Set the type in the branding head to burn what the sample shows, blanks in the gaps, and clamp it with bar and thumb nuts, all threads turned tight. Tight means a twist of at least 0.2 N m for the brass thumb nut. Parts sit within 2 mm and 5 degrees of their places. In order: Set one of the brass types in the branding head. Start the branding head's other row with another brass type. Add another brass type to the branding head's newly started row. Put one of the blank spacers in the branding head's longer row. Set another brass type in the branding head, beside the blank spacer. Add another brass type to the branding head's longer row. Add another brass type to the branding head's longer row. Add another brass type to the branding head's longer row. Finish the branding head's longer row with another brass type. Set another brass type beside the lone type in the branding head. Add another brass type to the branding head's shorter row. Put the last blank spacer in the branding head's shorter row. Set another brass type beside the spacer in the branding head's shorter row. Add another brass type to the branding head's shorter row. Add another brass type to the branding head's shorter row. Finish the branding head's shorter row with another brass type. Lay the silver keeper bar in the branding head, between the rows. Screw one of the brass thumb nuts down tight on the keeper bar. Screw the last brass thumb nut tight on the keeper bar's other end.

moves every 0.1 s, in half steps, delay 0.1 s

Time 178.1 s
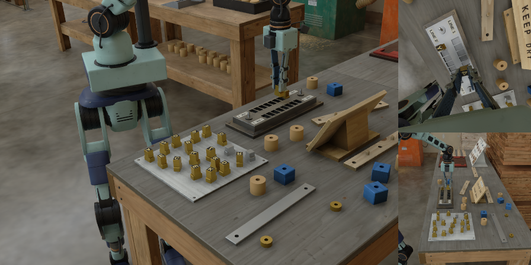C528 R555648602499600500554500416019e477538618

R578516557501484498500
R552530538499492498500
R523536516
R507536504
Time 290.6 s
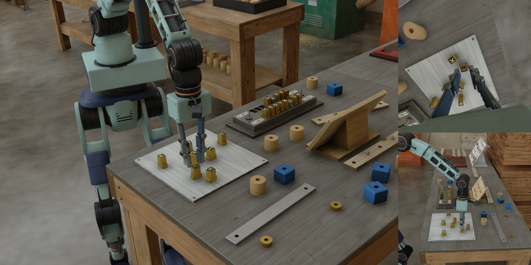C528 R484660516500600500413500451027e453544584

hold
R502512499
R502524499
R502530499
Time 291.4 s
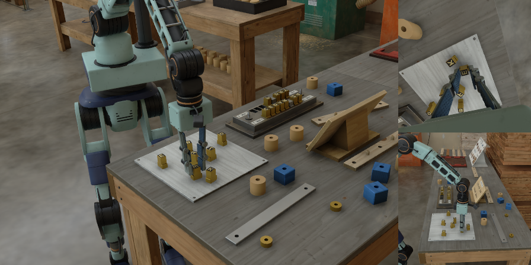C528 R485667516500600500413500451027e454547582

hold
R500500500500500500486
hold
hold
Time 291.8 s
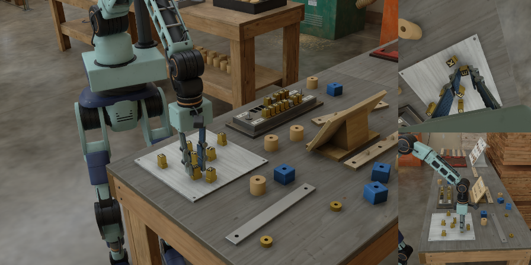C528 R485667516500600500413500451022e454548582

hold
hold
R500498500500500500492
hold
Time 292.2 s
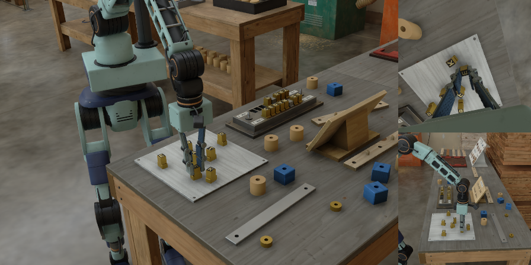C528 R485667516500600500413500451019e455548582

hold
R500500500
R500498500
R500490500
R500478500
R500458500
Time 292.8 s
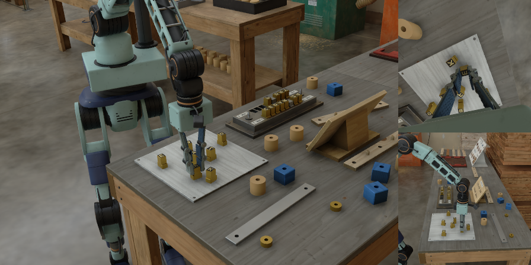C528 R485666516500600500413500451019e454547582

R501442504
R512432520500492500500
R526434541500482500500
R544454571500464500500
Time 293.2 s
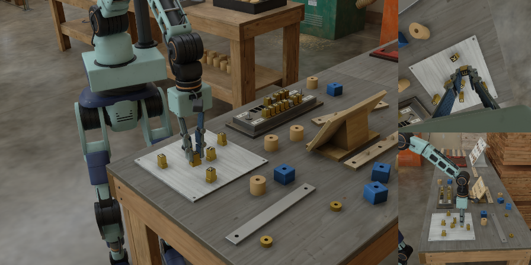C528 R485655517500600500414500449019e453541586

R560478596502446499500
R564494605501438502500
R567498606501436502500
R565498607502436499500
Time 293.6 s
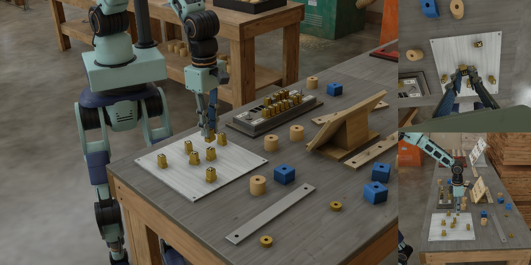C528 R497649536500600499438499422019e453532597

R565498607502438499500
R565496607502438499500
R565498607502436499500
R565498607502436499500
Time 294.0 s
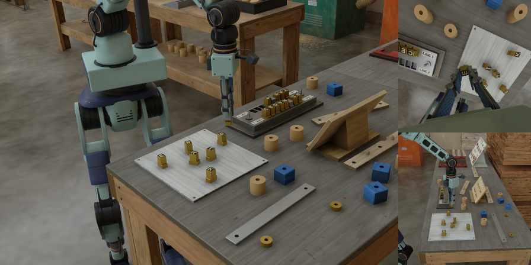C528 R511648559500600500481500402019e455528605

R565498607500436500500
R567498606500438500500
R565498607502438499500
R564500605502442499500e533508528
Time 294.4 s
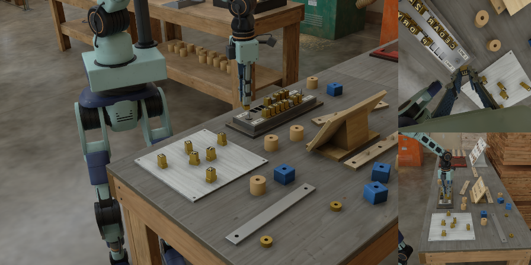C528 R526648582500600500529500404019e460528611

R560504597500450500500e537512527
R546516576500468500500e534516518
R528530550501486498500
R515536523501496498500
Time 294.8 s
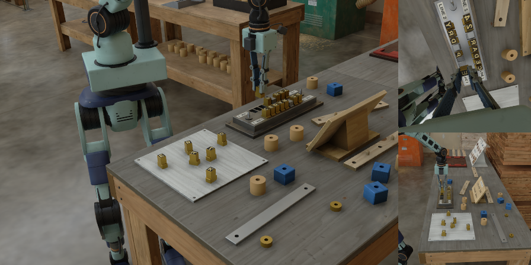C528 R538650603499600499561500421019e467530616

R504534507
R500530500
R499522498
R499512498
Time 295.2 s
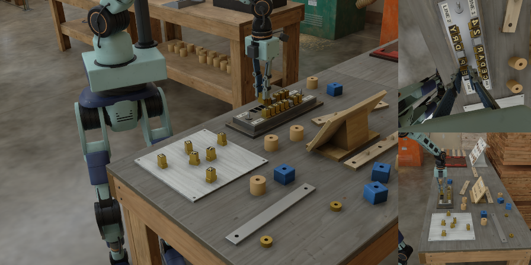C528 R540657606500600500563500422019e471534616

R500504500
hold
hold
R500500500
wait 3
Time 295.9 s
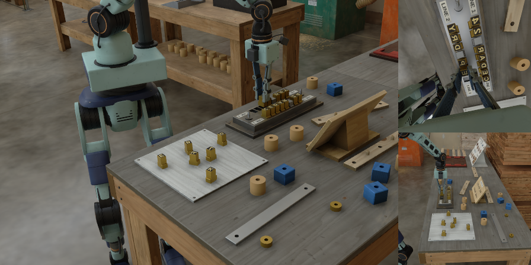C528 R540659606500600500563500422019e472535615

R500502500
R501506502
R501508502
R501510502
R500510500
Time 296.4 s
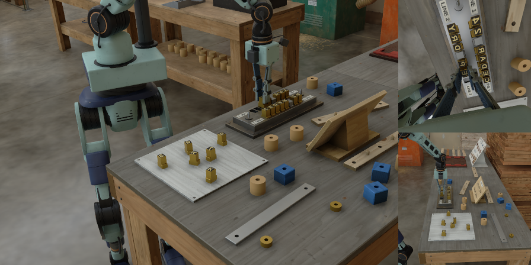C528 R540660606500600500563500422019e473535615

R500510500
R500510500
R500508500
R500504500
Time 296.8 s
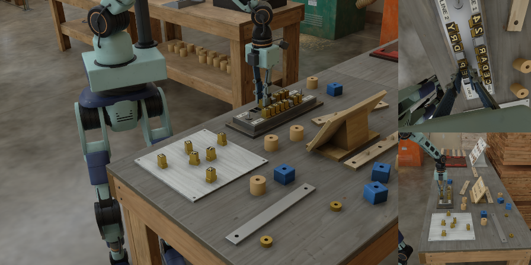C528 R540663606500600500563500422019e474536615

R500502500
hold
hold
R500502500500500500510
R500500500500500500508
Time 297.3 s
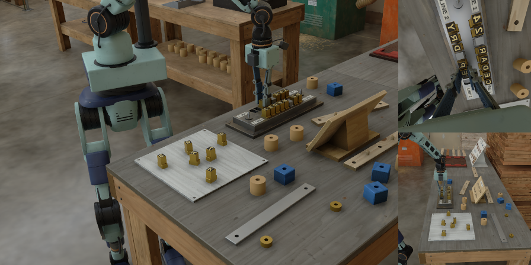C528 R540663606500600500563500422020e474536615

hold
hold
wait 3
R500494500
R500484500
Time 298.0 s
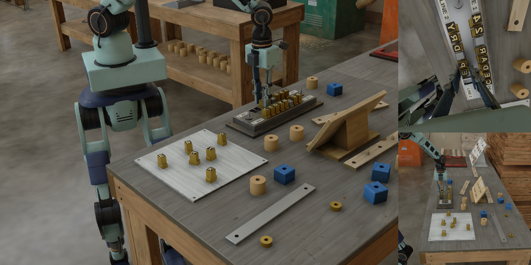C528 R540663606500600500563500422027e474536615

R500472500
R495464495
R470466473
R441474446
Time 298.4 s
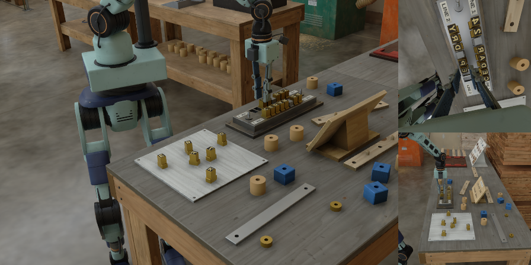C528 R540658606500600500563500422027e471534615

R421488424
R412496416501502502500
R407500412501504502500
R405500412500504500500
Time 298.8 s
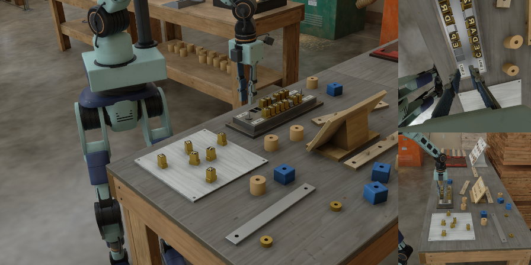C528 R524654591500600500562500422027e460528611

R405500412500504500500
R405500412
R405500410499504502500
R405500412
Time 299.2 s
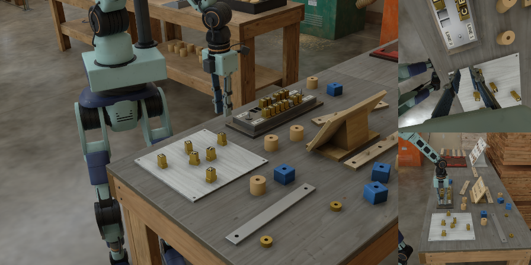C528 R504654572501600500560500420027e448525605

R407500412501504502500
R407500412500504500500
R405502412
R408502415498504501500
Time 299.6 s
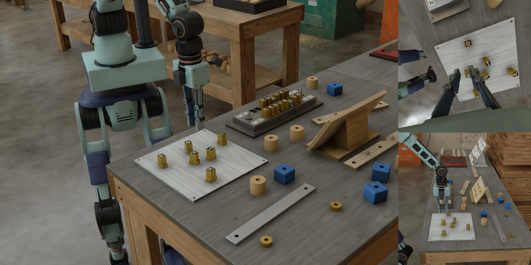C528 R483654553500600500558500418027e437525598

R414506420
R424512428
R447524452
R472532474
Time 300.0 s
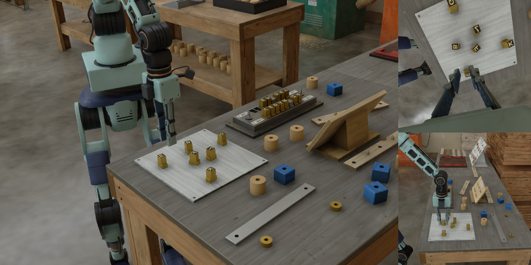C528 R464656536501600500556500417027e429528591

R491524490
hold
R500500500
R501500502
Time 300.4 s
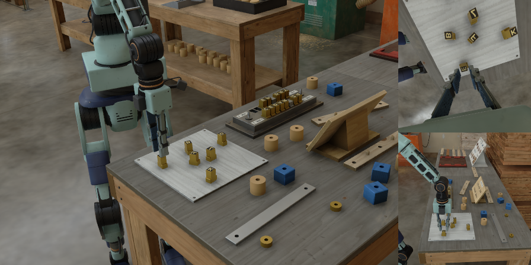C528 R460660532500600500556500417027e428531587

hold
hold
hold
R501514502
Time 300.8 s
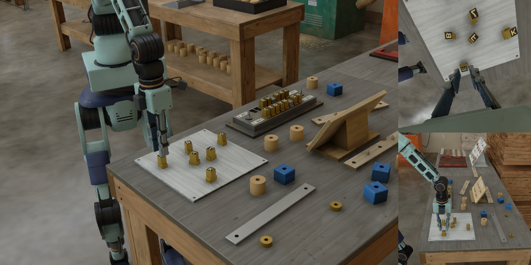C528 R460660532500600500556500417027e428531588

R501526502
R501530502
R500524500
R500516500
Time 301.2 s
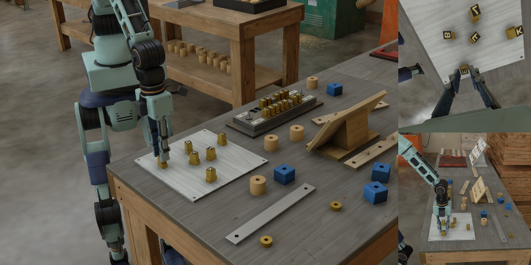C528 R461665533500600500556500417027e429533586

R500508500500500500500
hold
hold
R500500500500500500486
hold
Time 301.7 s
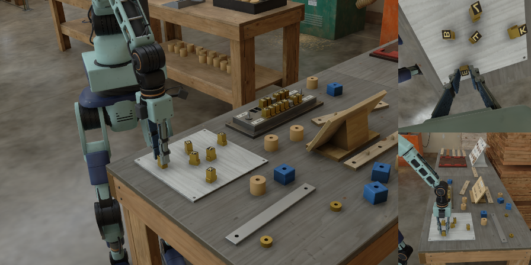C528 R460667533500600500556500417027e429534584

hold
hold
hold
R500500500500500500492
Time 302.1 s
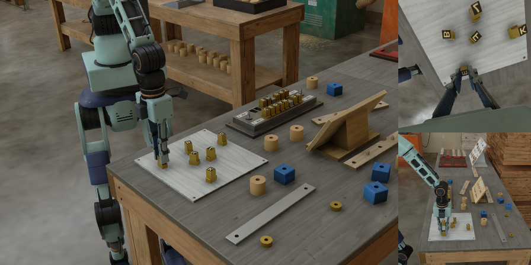C528 R460667533500600500556500417019e429534584

hold
hold
R500490500e506494507
R500478500
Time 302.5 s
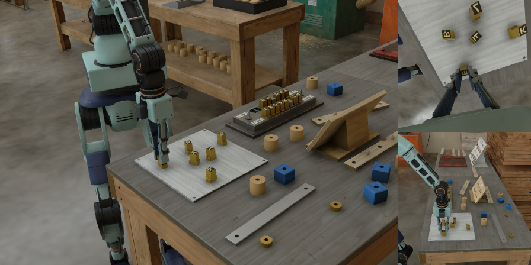C528 R460667533500600500556500417019e429534584

R500458500
R502442501
R514432515
R533434530
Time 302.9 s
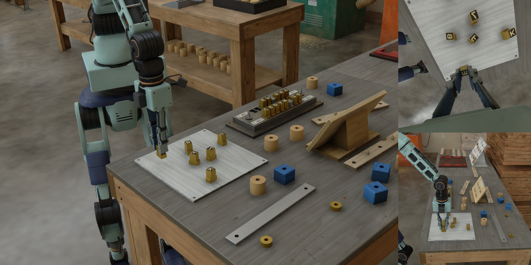C528 R461657533500600500556500417019e429529589

R559452554501498502500
R578478572
R589494581500496500500
R589496583
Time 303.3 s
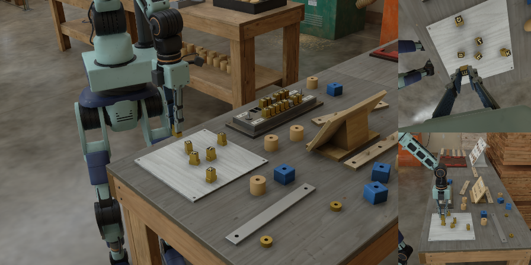C528 R475649546499600499557500418019e432523598

R588498584502498499500
R589498583502496499500
R589498583
R589498583501498498500
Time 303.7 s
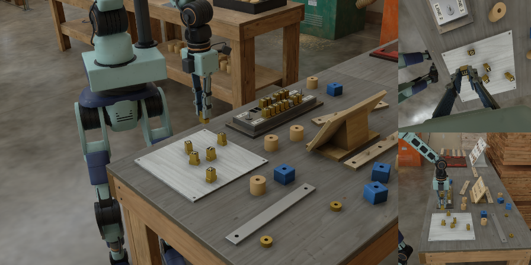C528 R494648564499600500560500420019e440522604

R587498582501498498500
R589498583502496499500
R590498585500496500500
R589500583500496500500
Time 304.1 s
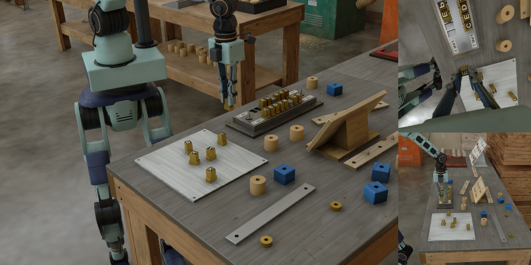C528 R513648582499600500561500421019e450523609

R587500582
R583506577501498498500
R565518561
R540528539
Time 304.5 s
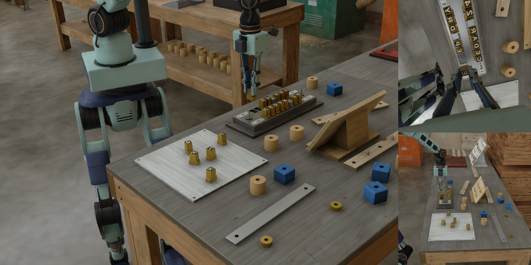C528 R532649599499600500563500422019e461527613

R519534517
R505536505
R499530498
R498522499
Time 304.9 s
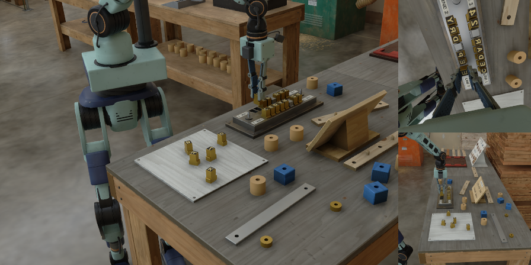C528 R536656602500600500563500422019e468532613

R500512500
hold
R498500501
hold
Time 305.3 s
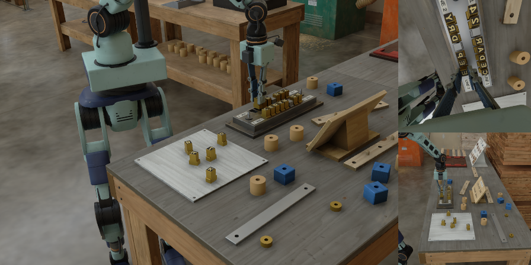C528 R536659602500600500563500422019e469533612

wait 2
R500502500
R501506502
R501508502
R501510502
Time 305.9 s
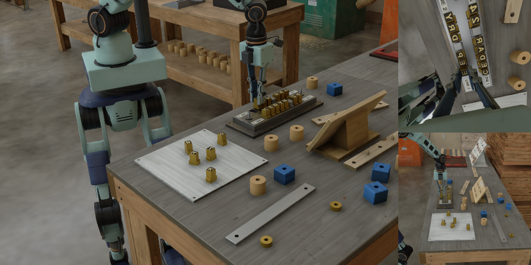C528 R535660602500600500563500422019e469533612

R500510500
R500510500
R500510500
R500508500
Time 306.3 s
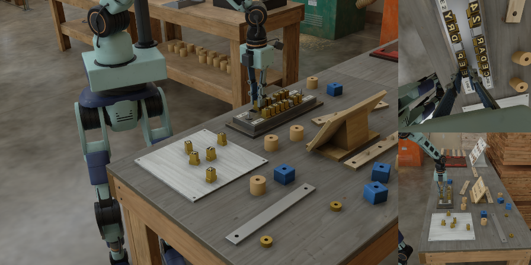C528 R536662602500600500563500422019e470534612

R500504500
hold
hold
R500502500500500500510
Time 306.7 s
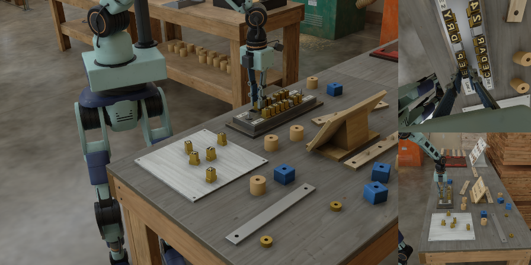C528 R536663602500600500563500422019e471535612

R500500500500500500508
hold
hold
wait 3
R500492500
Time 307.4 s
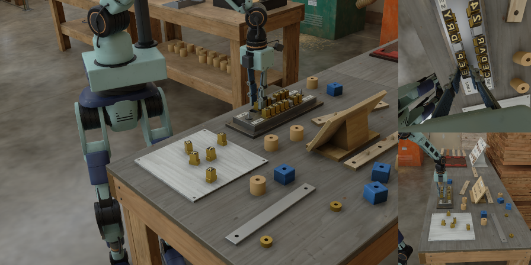C528 R536663602500600500563500422027e471535612

R500484500
R500472500
R498464494
R485466467500506500500
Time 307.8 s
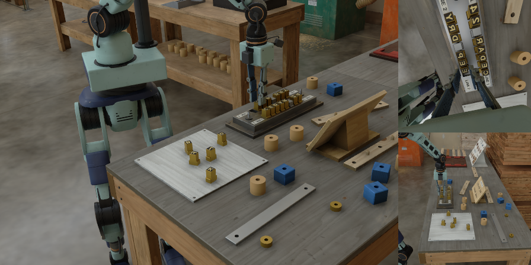C528 R536658602500600500563500422027e469533612

R469478434500514500500
R460490407500530500500
R454496394501546502500
R451498391501552502500
